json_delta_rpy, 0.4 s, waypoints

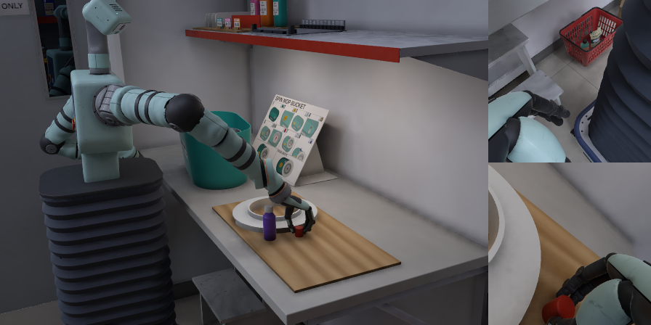R 466 -492 889, 0 0 -100, 97 -25 0, 17, tips 13 24 104, 20 54 105, 6 53 105. L 87 242 770, -54 -35 -77, -84 22 49, 81, tips 13 10 103, 18 -89 104, 3 -90 105. Base. Camera -94 -1700 1501, 30 91 -29, 94 -33 -5

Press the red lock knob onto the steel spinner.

{"right": {"position": {"x": 0.5, "y": 4.5, "z": 31.0}, "rotation": {"roll": 0.1, "pitch": 0.0, "yaw": 0.5}, "grip": 0.03, "thumb": {"thumb_x": 0.8, "thumb_y": 13.6, "thumb_z": -4.4}, "index": {"index_x": -1.2, "index_y": -8.1, "index_z": -2.3}, "middle": {"middle_x": -1.0, "middle_y": -8.0, "middle_z": -3.0}}, "left": {"position": {"x": 0.2, "y": -0.1, "z": 0.0}, "rotation": {"roll": -0.1, "pitch": 0.0, "yaw": 0.0}}, "base": {"forward": 0.0, "left": 0.1, "turn_left": 0.0}}
